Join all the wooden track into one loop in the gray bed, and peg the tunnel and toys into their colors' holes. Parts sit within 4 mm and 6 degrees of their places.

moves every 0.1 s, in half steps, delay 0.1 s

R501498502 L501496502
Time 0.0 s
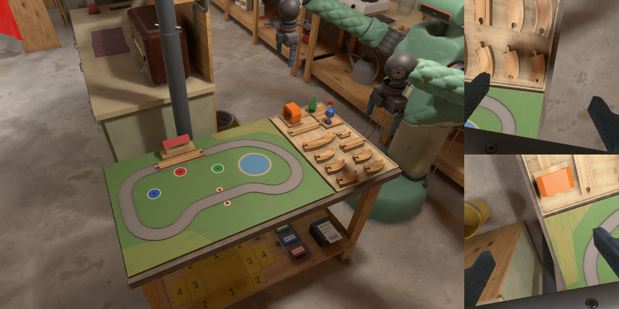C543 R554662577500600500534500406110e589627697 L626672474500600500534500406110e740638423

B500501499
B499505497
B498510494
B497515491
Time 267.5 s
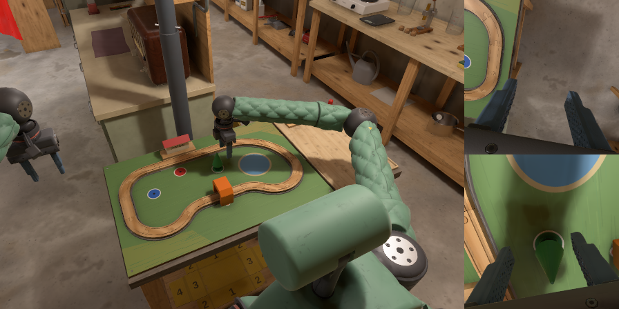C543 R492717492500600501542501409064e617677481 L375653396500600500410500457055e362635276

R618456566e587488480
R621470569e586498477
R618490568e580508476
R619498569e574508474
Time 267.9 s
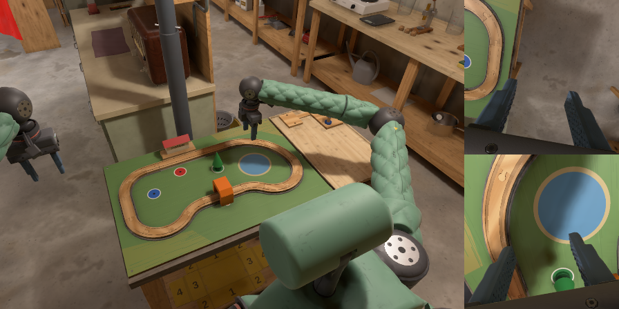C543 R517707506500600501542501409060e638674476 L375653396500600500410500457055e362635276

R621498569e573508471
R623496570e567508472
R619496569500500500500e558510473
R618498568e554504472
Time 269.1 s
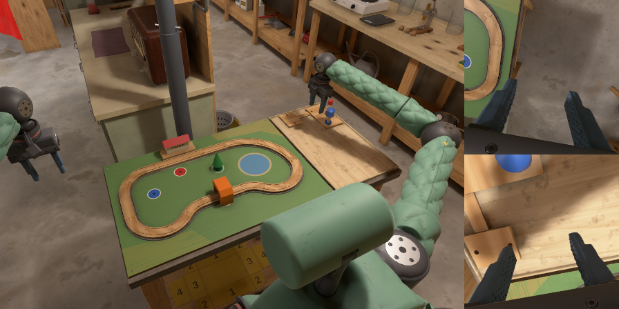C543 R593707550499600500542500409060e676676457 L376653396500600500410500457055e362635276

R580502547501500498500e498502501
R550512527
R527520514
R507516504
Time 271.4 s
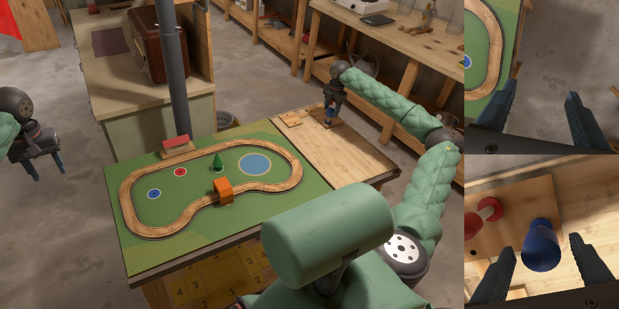C543 R612723562500600500542500409060e679681455 L376653397500600500410500457055e362635276

R499504498500500500465
hold
hold
hold
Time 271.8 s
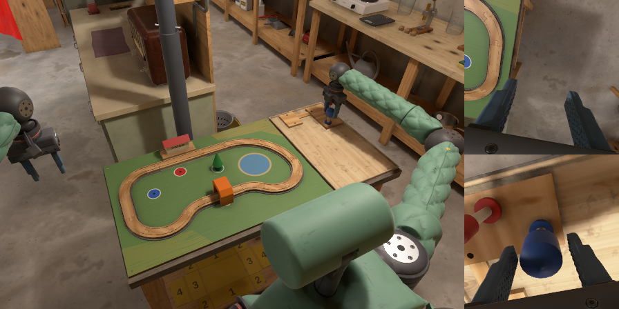C543 R612724561500600500542500409045e679682455 L376653396500600500410500457055e362635276

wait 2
R501494498
R501490498
R501484498
R499468498
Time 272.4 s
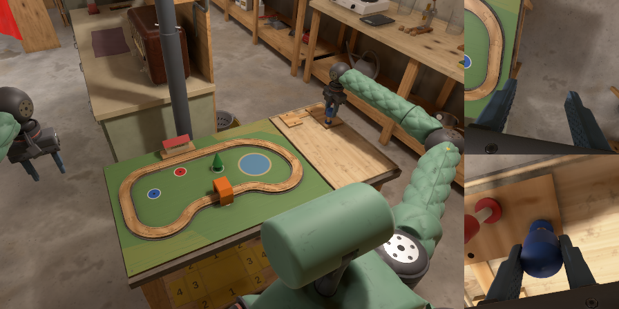C543 R612724562500600500542500409038e679682455 L376653397500600500410500457055e362635276

R497452497e486484511 Le500496513
R490438493e485480510
R477432485e482480511
R453430469
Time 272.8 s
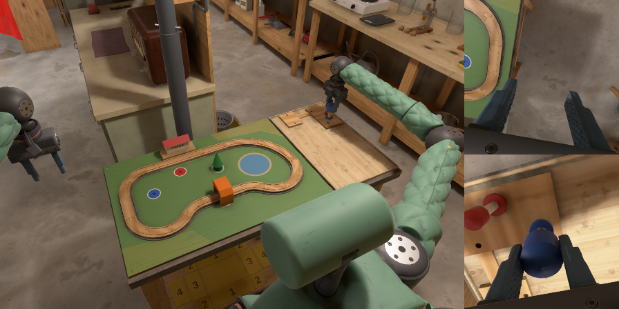C543 R611715561500600500542500409038e679678455 L376653397500600500410500457055e362635276

R428432456
R404434443
R388440434e459482527
R385456431e459482525
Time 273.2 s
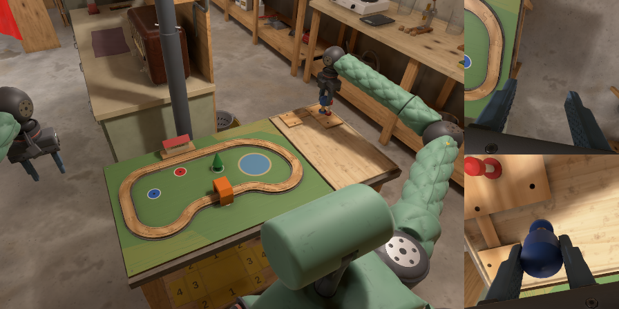C543 R597702553500600500542500409038e675675458 L376653396500600500410500457055e362635276

R385472431e457492527
R385488431e452498530
R386496433e450498529
R387498431e442500533
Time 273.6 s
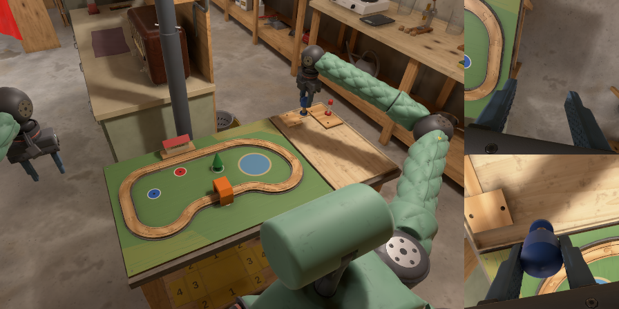C543 R572695539501600500542500409038e668672462 L375653396500600500410500457055e362635276

R387496431e435500535
R385496431e432496534
R386498433e428498533
R388496434e421496533
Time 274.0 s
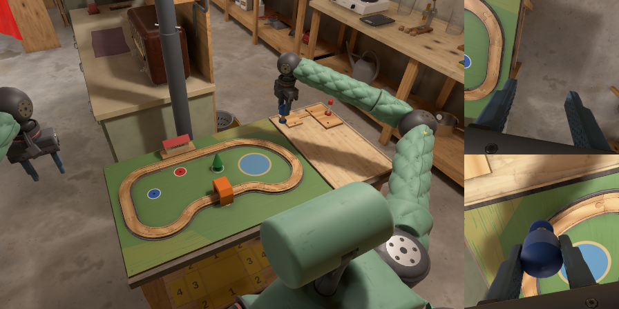C543 R547695524501600500542500409038e656671469 L375653396500600500410500457055e362635276

R385496431e415496533
R389496432e409494532
R391498432e410494528
R387498431e400494527
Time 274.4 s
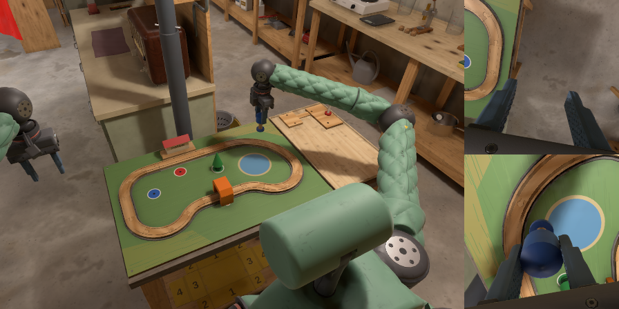C543 R522695511501600500542500409038e640669475 L375653396500600500410500457055e362635276

R390496434e401496523
R388498434e392494520
R386498433e393498516
R390498434e392500512
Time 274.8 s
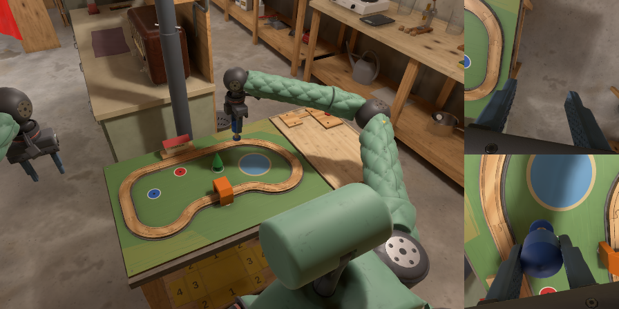C543 R497695496501600500542500409038e620666480 L375653396500600500410500457055e362635276

R389496432e385498508
R389496432e380496502
R387496431e382494497
R389496432e378494491
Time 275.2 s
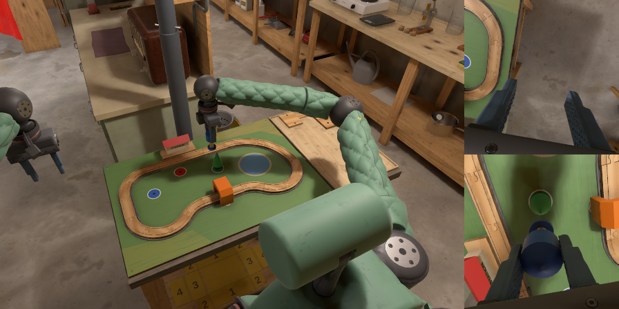C543 R473695483501600500542500409038e597664482 L375653396500600500410500457055e362635276

R388498434e381496486
R390504434e378502481
R389514432e376510476
R390528434e381516471
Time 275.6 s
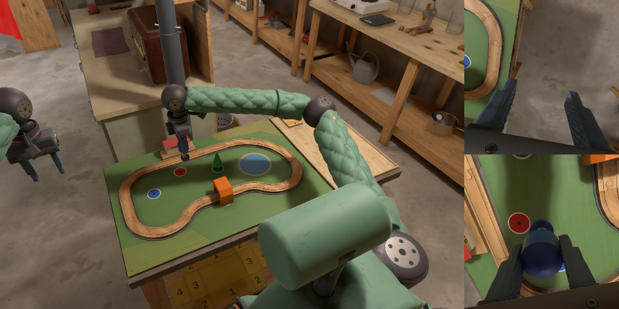C543 R448696468501600500542499409038e572662479 L375653396500600500410500457055e362635276

R396540436e384524468
R410550444e403530469
R431552457e424528474
R460554474
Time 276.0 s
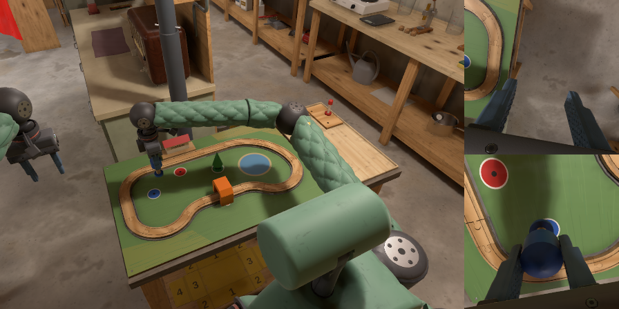C543 R425705455501600500542500409038e549665473 L375653396500600500410500457055e362634276

R483550487
R497548497
R501540498
R502524499
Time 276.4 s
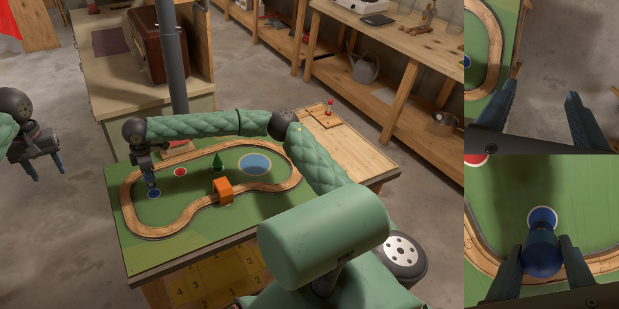C543 R419716452500600500542500409038e544671472 L375653396500600500410500457055e362634276

R502510499
R502502499
R502500499
hold
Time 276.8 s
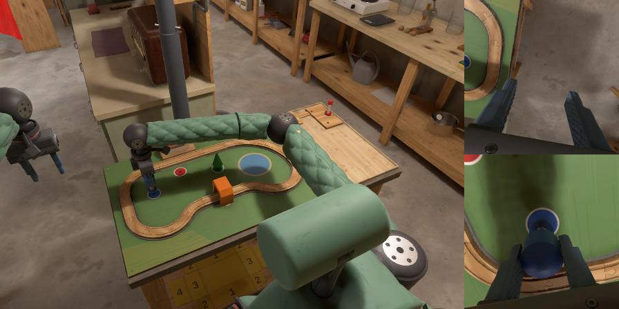C543 R419720452500600500542500409038e544673472 L375653396500600500410500457055e362634276

hold
hold
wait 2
R506496500
hold
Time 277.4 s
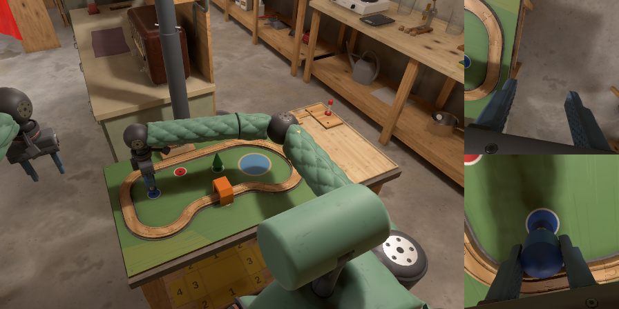C543 R419721452500600500542500409038e544674472 L375653396500600500410500457055e362634276

hold
hold
R503502497499500502500
R501508496
R503512497
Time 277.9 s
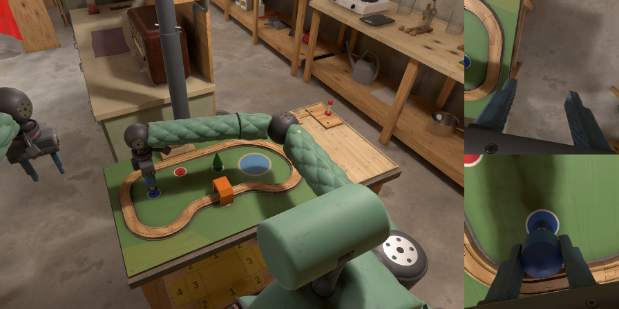C543 R419721452500600500542500409038e544674472 L375653396500600500410500457055e362634276

R502512499
R502510499
R502508499
R502508499
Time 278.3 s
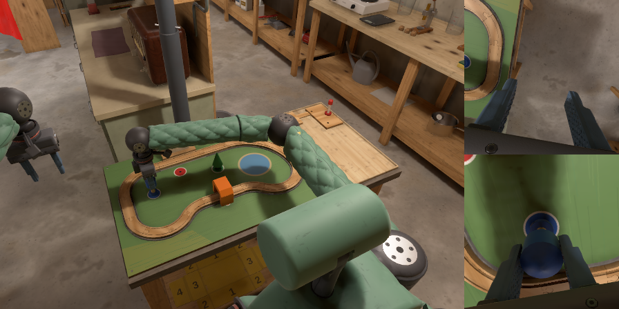C543 R419724451500600500542500409038e544676472 L375653396500600500410500457055e362634276

R502510499
R502510499
R502508499
hold
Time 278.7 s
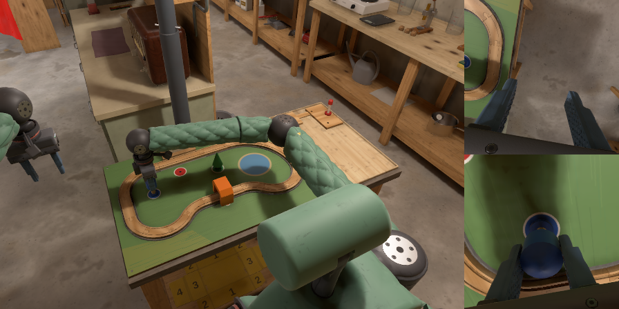C543 R419726451500600500542500409038e544677472 L375653396500600500410500457055e362634276

hold
R502502499
R502498499499500502521e490500497
Le498500508
hold
R502498499500500500500
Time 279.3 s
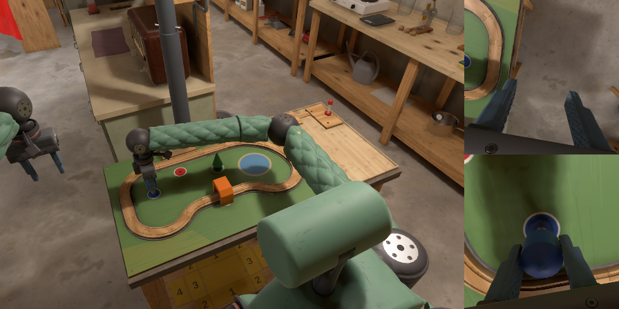C543 R419726451499600500542500409049e545676472 L375653397500600500410500457055e362634276

hold
R502492499
R504486499
R506468502e493486496
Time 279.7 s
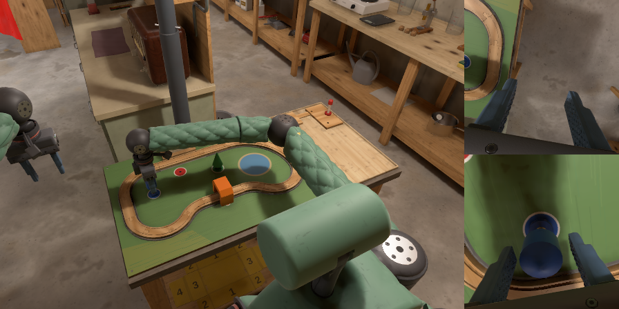C543 R419725451499600500542500409059e544677472 L375653396500600500410500457055e362634276

R511450505
R528436517
R552430530
R579430550e567474522
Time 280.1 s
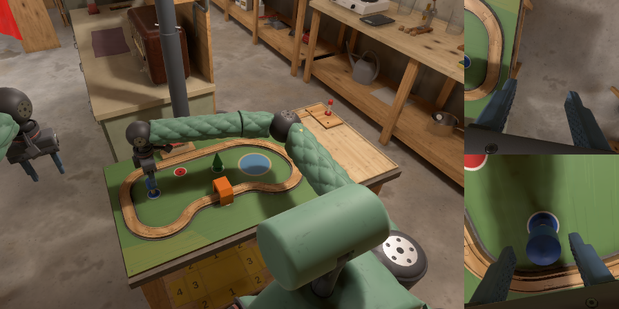C543 R422717453499600500542500409059e547672473 L375653396500600500410500457055e362635276

R600432565e586472525
R612434573
R613442571500500500482
R614458573e597494518
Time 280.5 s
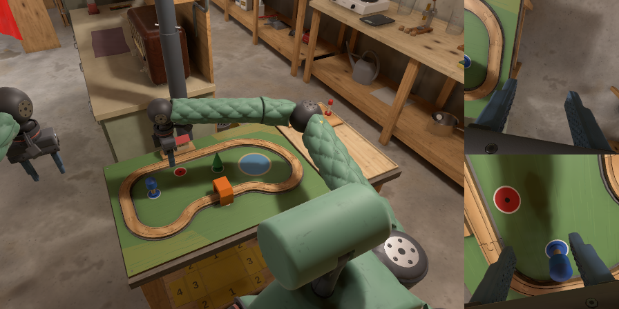C543 R441703466499600500542500409059e566665478 L375653396500600500410500457055e362634276

R612478573e598500514
R612490573e595512511
R616494574e596514507
R615498571e595516503
